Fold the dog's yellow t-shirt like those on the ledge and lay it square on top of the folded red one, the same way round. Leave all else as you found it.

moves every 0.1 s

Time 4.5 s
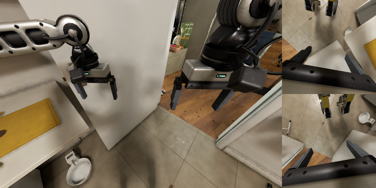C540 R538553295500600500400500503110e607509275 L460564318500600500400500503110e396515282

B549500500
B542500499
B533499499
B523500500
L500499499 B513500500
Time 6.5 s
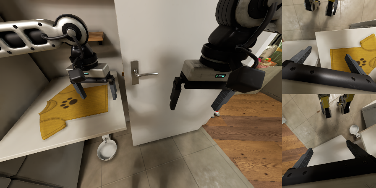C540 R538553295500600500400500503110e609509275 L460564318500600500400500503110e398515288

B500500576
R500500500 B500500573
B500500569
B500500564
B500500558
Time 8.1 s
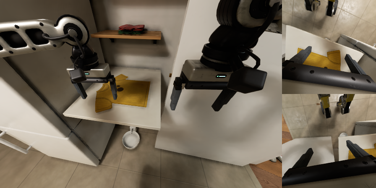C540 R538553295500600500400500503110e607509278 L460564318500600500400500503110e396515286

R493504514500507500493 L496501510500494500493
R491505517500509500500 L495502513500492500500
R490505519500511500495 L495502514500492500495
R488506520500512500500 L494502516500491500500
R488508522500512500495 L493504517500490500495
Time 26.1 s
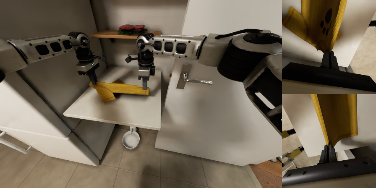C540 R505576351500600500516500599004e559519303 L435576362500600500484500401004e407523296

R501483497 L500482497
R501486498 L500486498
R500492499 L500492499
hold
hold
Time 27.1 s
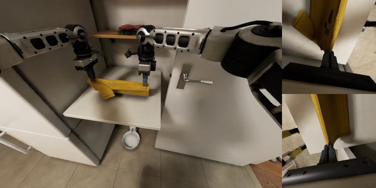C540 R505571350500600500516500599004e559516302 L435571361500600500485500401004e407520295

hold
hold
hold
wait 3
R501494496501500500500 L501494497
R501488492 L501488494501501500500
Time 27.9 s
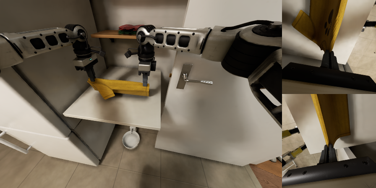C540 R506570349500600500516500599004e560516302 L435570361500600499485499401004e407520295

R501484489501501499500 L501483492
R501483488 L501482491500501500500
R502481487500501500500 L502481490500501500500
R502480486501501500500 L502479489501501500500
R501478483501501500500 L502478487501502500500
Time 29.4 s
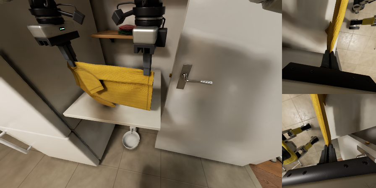C540 R505538319502600506523494597004e571494291 L436538336501600506476506403004e393507279

R497485476501501500500 L498485479501501500500
R497486477501501500500 L498486480501501500500
R497487478501501499500 L498487481501501500500e493494486
R497489480501501499500 L498489482501501500500e493491484
R497491481 L498491483e493494486
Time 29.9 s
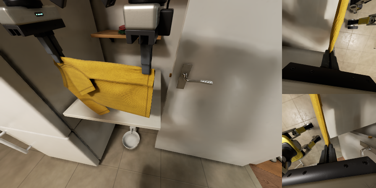C540 R504530306503600508525491596004e572489287 L435530325501600508474508404004e389504272

R498492482500501500500 L498492485500501499500
R498494486 L498494487
R499496492 L499496493500501500500
hold
L500500500
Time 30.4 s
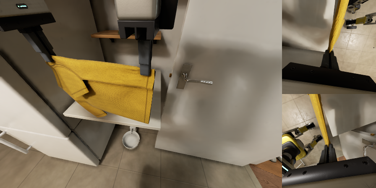C540 R503527300503600508526491596004e572486285 L434527319502600508473509404004e387504269

hold
hold
R500500500501500500500
hold
R500500500
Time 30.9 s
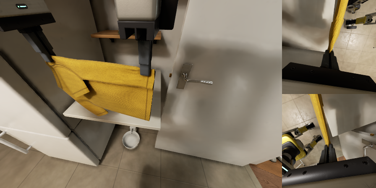C540 R503527300503600509526491596004e572486285 L434527319502600508473508404004e387504269

hold
hold
R500501501
R501504503 L501504503
R501508505 L502508506
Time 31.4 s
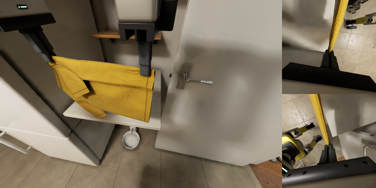C540 R503528301503600509526490596004e572487285 L434528320502600508473508404004e387504269

R502511507 L502511507
R502512508 L502512508501500500500
R503513509e503504502 L502513509
R503514510500501501500 L503513509
R503514511 L503515510
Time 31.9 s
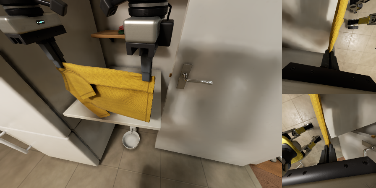C540 R504535305503600509527491596004e573489287 L436535324502600509473509404004e388506271

R503515512 L503516512
R503516513 L503516513
R503517514 L503516514
R504517515501500500500 L504518515501500499500
R505518516502500499500 L505519517502500499500
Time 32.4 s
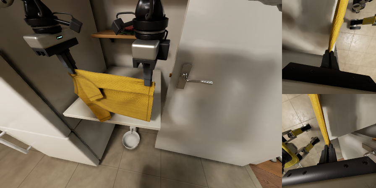C540 R506544313502600509527490596004e575495290 L438544332503600509473509404004e389509275

R505519518503500499500 L505519518503500499500
R505520519 L504519519503500499500
R505521520502501500500 L505520520503500499500e505504508
R505521521503501499500 L506521521503500500500e507504510
R505521521503500499500 L505521522503500500500e508505511
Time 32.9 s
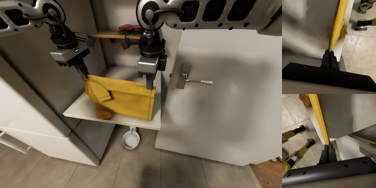C540 R509555323504599514528486595004e575501294 L440555342504599514473514405004e392512281

R505521522503500499500 L505521523503501499500
R506521523503500500500 L506521524503501499500
R506521523503500500500 L507522524503500499500
R506521524503501499500 L506522524503500499500
R506522523 L505521524503500499500
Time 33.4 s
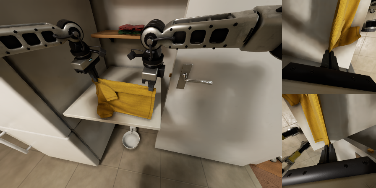C540 R512567336505598519528481594004e575507297 L443567356505598518473519406003e398516288

R505521523503500499500 L506520524503500499500
R506520523 L507520524503501499500
R506520522503500500500 L506520524503500499500
R506519522503500500500 L505519523503500499500
R505518522503500499500 L505518522503500500500
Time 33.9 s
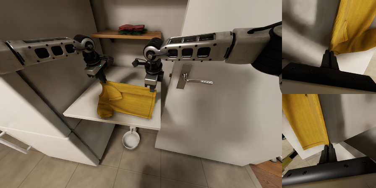C540 R515579349506597523527476593004e573514300 L447579369507597523473524407003e406522295

R505518521503501499500e492508504 L505517521503500500500
R505517519 L505517520503501499500
R504516518502500499500 L505516519503501499500
R504515518503500499500 L505515518503500499500
R504514517503500499500 L504514517
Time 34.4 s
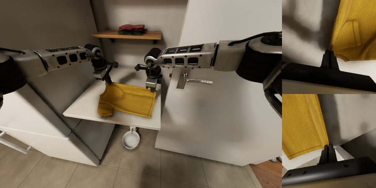C540 R518588360508596527528472592004e569520302 L450588380508596527473528408003e414528300

R504513515 L504513516502500500500
R504512514502500500500 L504512515503500499500
R504511514503500500500 L503511514503500499500
R503510513503500499500 L503510513
R503509512 L503509512502500500500
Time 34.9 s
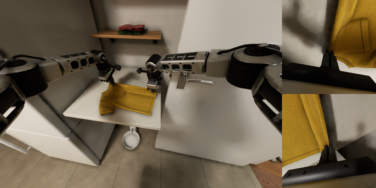C540 R520595368509595531527468591004e566525303 L451595388509595530473532409003e423534304

R503508511502500500500 L503509511502500500500
R502508509 L502508510502500500500
R502507508501500499500 L502506508502500500500
R501504505501500499500 L501504505
hold
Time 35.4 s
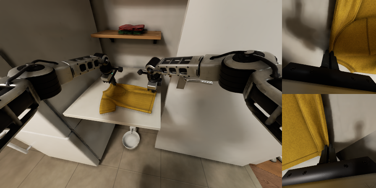C540 R521598372510594533527465590004e563529304 L453598393510594533473534410003e429537305

hold
L500499500
hold
hold
R501500502 L500500502
R501500504500500500510 L501500504500500500510
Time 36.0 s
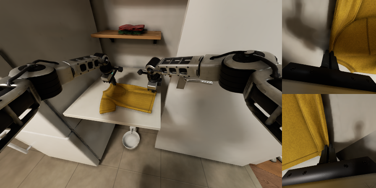C540 R521598373510594533527465590004e563529304 L453598393510594533473534410003e430537305

R501500505 L502500504
R501500504500500500512 L501500504500500500515
R501500504 L501501505
R501500504500500500506 L502501505500500500506
R501499504 L501499503
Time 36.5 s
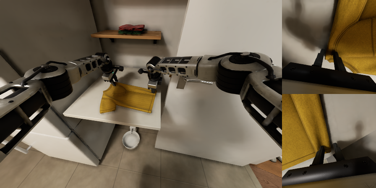C540 R522598375510594533527465590030e562530304 L453598396510594533473534410030e437539306

R500498502 L500497502
R500494501 L500494501
R500490500500500500504 L500490499500500500504
R499485497 L499485497
R498482494500500500504 L499483495500500500504
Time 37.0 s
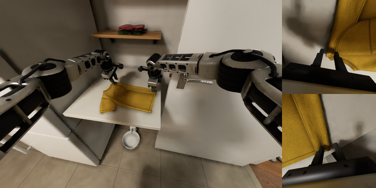C540 R521594375510594533527465590034e562527304 L453594395510594533473534410034e436536306

R498480491498500501500 L497480491498500500500
R497479487496500501500 L496479486496500501500
R496480481495500501500 L496479481495500501500
R495481477494500501500 L495481477494500501500
R494485474493500502500 L494485474493500501500
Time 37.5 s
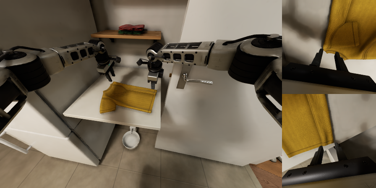C540 R519583367508596527527472592038e566520302 L451583387508596526473528408038e424528304

R494489474493500502503 L494489474493500501503
R496494484 L496494483e488490496
R499499494
L500501500499500500500
L500501500
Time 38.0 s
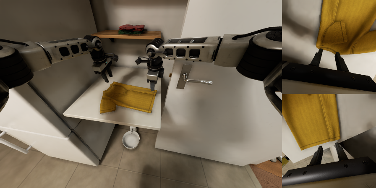C540 R518580359507598521528478594041e569518301 L450580380507598520473521406041e419524302

hold
hold
hold
R498500496499500500497 L500500492499500501497
R496500491498500500500 L500500483
R495501487497500501500 L500500477498500501500
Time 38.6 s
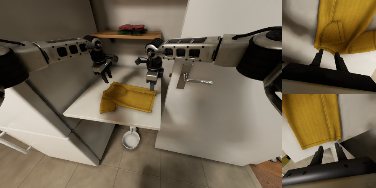C540 R517580357506598519528480594038e569518301 L450580376506598519472520406038e415524300

R495502486497500501500 L501502474497500501500
R495503486497501501500 L501503472497500501500
R494504485497500501500 L500503471497500501497
R493505484497500501497 L500504471496500501500
R494506484496500502496 L501505471496501501500
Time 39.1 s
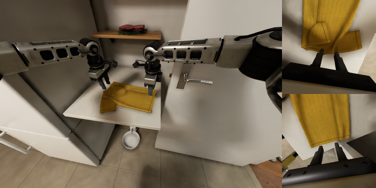C540 R514582349505599514528486595035e570518301 L450582360504599514472514405035e406522295

R495507485496500502500 L500506471496501501500
R495508486496500501500 L500507472496500502497
R495509487496501501500 L500507475496500502500
R495510488496500501500 L499508477496500501500
R496510490496500501500 L499509479496500501500
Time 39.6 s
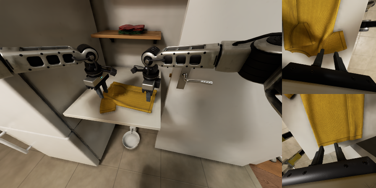C540 R511587341502600506529494595034e571520301 L450585346501600507471507405032e399522290

R496511490497500501497e498502501 L499511482497500501500
R497512492498500501500 L500513484498500500500
R498513493498500501500 L500515485498500500500e496502497
R498515494 L500517488498500501500
R499514496498500500500 L500516490498500501500
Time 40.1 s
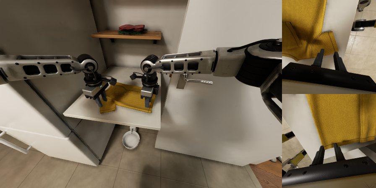C540 R509594337501600502529498596031e571523302 L450593337500600503471503404032e397524289

R499513496 L499515492498500500500
R499510497499500500500 L499512494
R499506499 L500506497499500500500
L500502499
R500500500
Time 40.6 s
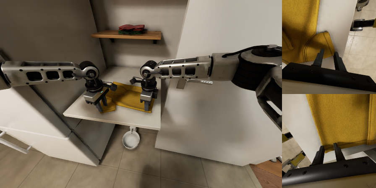C540 R509598336501600500529500596031e570526302 L450598334500600500471500404032e396526289

hold
R500500500
R501503500 L497504503
R502505499 L495507505
R501505499 L496509503
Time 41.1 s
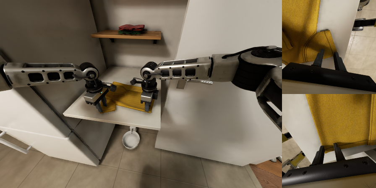C540 R510599336501600500529500596031e570526302 L448600336500600500471500404032e396527289

R500504500 L499508501
L500506500
R500501500500500500495 L500505500500500500494
R501501501 L500504501
R501502502500500500495 L500504502500500500494
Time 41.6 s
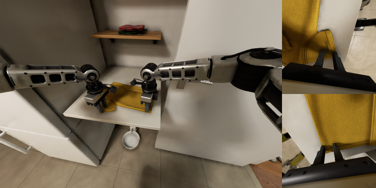C540 R510600336501600500529500596021e570527303 L448602336500600500471500404020e397528289

R501502504 L501504503
R500502504500500500495 L501503503500500500495
R500502503 L501503503
R501503502500500500493 L501503503500500500492
R501503504 L501503504
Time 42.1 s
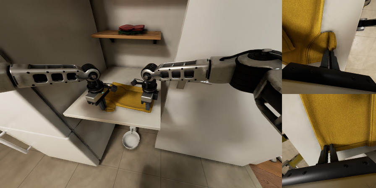C540 R510602338501600500529500596008e570528303 L449602338500600500471500404005e398528290

R501502505500500500495 L501504504500500500495
R501502504 L501504504
R501503502
L500503501
L500503501
R500504501
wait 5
R500501500
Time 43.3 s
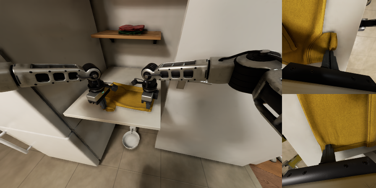C540 R510602339500600500529500596000e570528303 L449602339500600500471500404002e398528291

R500498500
R500495499 L500502501
R499493497 L500501501500501500500
R498493496500500501500 L500500501
R498494495500500501507 L501498501
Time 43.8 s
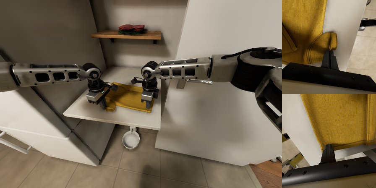C540 R510599337500600500529500596000e571527302 L449601339500600500470500404002e399528291

R497494490 L501493502
R496495485500500500505 L501488503
R495496481 L501482505
R494496480499500500504 L502478506
R494497484 L503478507
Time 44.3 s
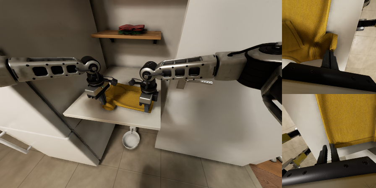C540 R508596329500600500529500596012e572524302 L450594341500600500470500404002e399525291

R496499489500500500503 L503481508
R498501492 L503484510
R499501495500500500504 L503485512
R499501496 L504487514
R498502496500500500503 L505488514
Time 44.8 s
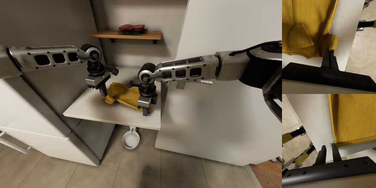C540 R506596325500600500529500596019e572523302 L451585347500600500470500404002e403522293

R499502497 L505490514
R499503497500500500503 L504492515
R499503498 L504494515
R499503498500500500503 L505496514
R500503499 L504497513
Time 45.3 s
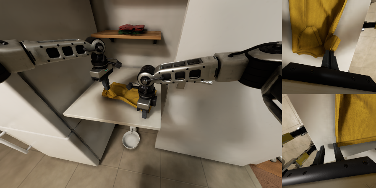C540 R506598323500600500529500596028e572524302 L454580355500600500470500404002e410521297

R500504499 L504497513
R500504500 L504498512
R500503500 L503499510
L501500506
R500501500500500500503
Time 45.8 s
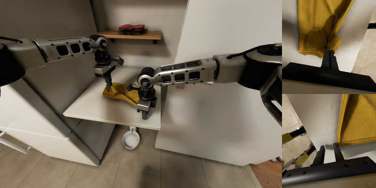C540 R506599323500600500529500596028e572525302 L456579360500600500470500404002e416522300

L500500500
R500500500
hold
hold
R499496500
R499491500500500500503
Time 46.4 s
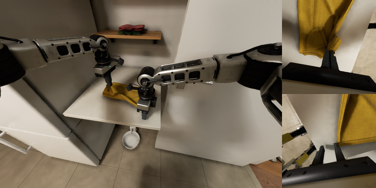C540 R506598323500600500529500596034e572525302 L456579361500600500470500404002e416522300

R499488500
R499488501
R498491501
R498493502500500499500
R497496507
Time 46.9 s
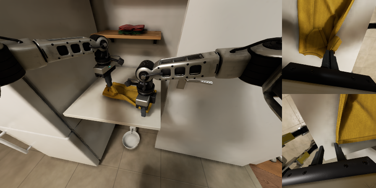C540 R505593324500600500529500596034e571522302 L456579361500600500470500404002e416522300

R497499514500500500503
R498500520
R498500522
R498501517
R499502511
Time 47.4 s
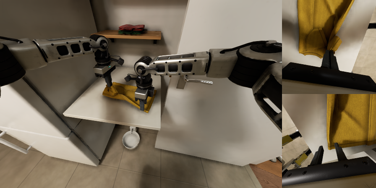C540 R503593334500600500529500596037e567524303 L456579361500600500470500404002e416522300

R499505506
R499509503
R499512502
R499513501
R500512501
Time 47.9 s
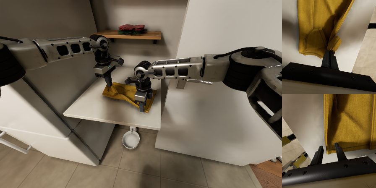C540 R503599335500600500529500596037e565527303 L456579361500600500470500404002e416522300

R500510500
R500506500
hold
R500500500
hold
R500500500500500500491
R500501500
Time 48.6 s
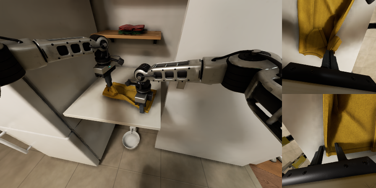C540 R503601335500600500529500596032e565528303 L456579361500600500470500404002e416522300

R500501500500500500486
R500501500
R500501500
hold
hold
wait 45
